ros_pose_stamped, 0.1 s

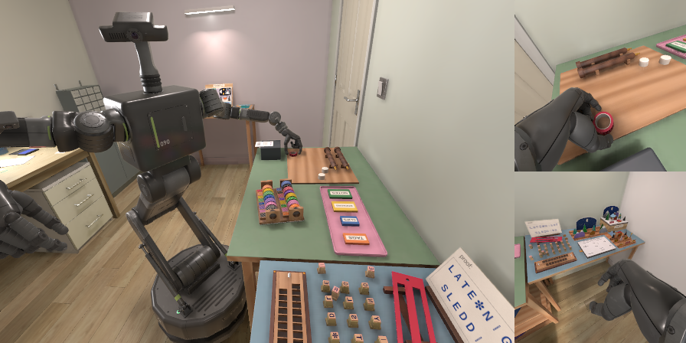R 378 -413 285, 12 45 -88, 97 -26 0, 21, tips 15 21 125, 15 72 125, 6 43 75, -10 40 66, -21 39 60. L 199 623 26, 24 -35 -91, -83 -56 0, 34, tips 15 -13 124, 15 -81 125, 6 -44 74, -10 -40 66, -22 -39 59. Base. Camera 847 -412 547, -59 66 -46, 76 64 -6
right_pose: {position: {x: 0.3778, y: -0.4128, z: 0.2848}, orientation: {x: -0.770, y: -0.590, z: -0.192, w: 0.148}}
right_gripper: {position: 0.0210}
right_thumb: {thumb_x: 0.0145, thumb_y: 0.0214, thumb_z: 0.1249}
right_index: {index_x: 0.0154, index_y: 0.0715, index_z: 0.1251}
right_middle: {middle_x: 0.0063, middle_y: 0.0432, middle_z: 0.0746}
right_ring: {ring_x: -0.0098, ring_y: 0.0399, ring_z: 0.0663}
right_little: {little_x: -0.0215, little_y: 0.0391, little_z: 0.0600}
left_pose: {position: {x: 0.1990, y: 0.6228, z: 0.0259}, orientation: {x: 0.861, y: -0.459, z: 0.192, w: 0.101}}
left_gripper: {position: 0.0344}
left_thumb: {thumb_x: 0.0149, thumb_y: -0.0128, thumb_z: 0.1244}
left_index: {index_x: 0.0153, index_y: -0.0806, index_z: 0.1251}
left_middle: {middle_x: 0.0064, middle_y: -0.0437, middle_z: 0.0744}
left_ring: {ring_x: -0.0102, ring_y: -0.0401, ring_z: 0.0660}
left_little: {little_x: -0.0216, little_y: -0.0388, little_z: 0.0595}
base: {forward: 0.0000, left: 0.0000, turn_left: 0.000}

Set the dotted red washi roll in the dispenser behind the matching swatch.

right_pose: {position: {x: 0.3778, y: -0.4127, z: 0.2847}, orientation: {x: -0.770, y: -0.590, z: -0.192, w: 0.148}}
right_gripper: {position: 0.0207}
right_thumb: {thumb_x: 0.0144, thumb_y: 0.0215, thumb_z: 0.1249}
right_index: {index_x: 0.0155, index_y: 0.0711, index_z: 0.1252}
right_middle: {middle_x: 0.0063, middle_y: 0.0432, middle_z: 0.0747}
right_ring: {ring_x: -0.0098, ring_y: 0.0399, ring_z: 0.0664}
right_little: {little_x: -0.0212, little_y: 0.0391, little_z: 0.0602}
left_pose: {position: {x: 0.1990, y: 0.6228, z: 0.0258}, orientation: {x: 0.861, y: -0.459, z: 0.193, w: 0.101}}
left_gripper: {position: 0.0298}
left_thumb: {thumb_x: 0.0149, thumb_y: -0.0178, thumb_z: 0.1244}
left_index: {index_x: 0.0153, index_y: -0.0756, index_z: 0.1251}
left_middle: {middle_x: 0.0064, middle_y: -0.0437, middle_z: 0.0745}
left_ring: {ring_x: -0.0103, ring_y: -0.0403, ring_z: 0.0651}
left_little: {little_x: -0.0214, little_y: -0.0388, little_z: 0.0596}
base: {forward: -0.0001, left: -0.0001, turn_left: 0.000}
